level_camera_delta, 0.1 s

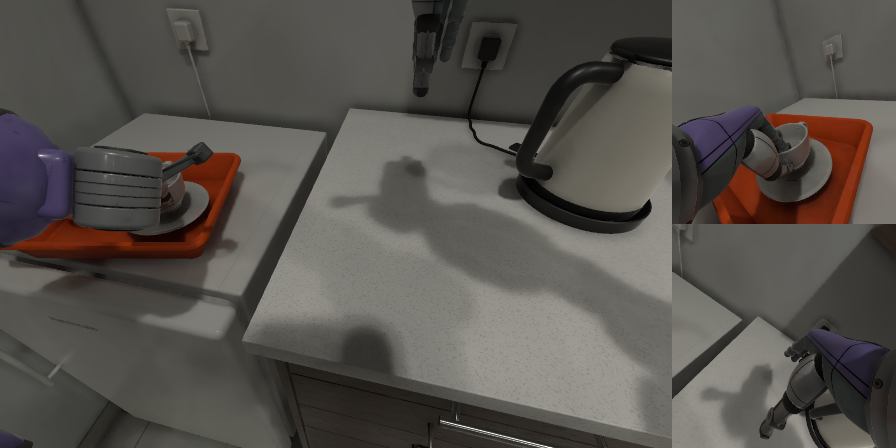R 99 109 378, 0 100 0, 22 0 98, 96, tips 15 -12 123, 21 106 124, 4 106 125, -13 107 122. L -279 304 390, -5 88 47, 75 34 -56, 0, tips 15 -35 124, 24 -48 125, 7 -50 124, -11 -43 56. Camera 315, 0 69 73, 100 0 0

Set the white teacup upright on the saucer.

R500500500 L496504506500500500500t504480492i496509496m499508495r500500500
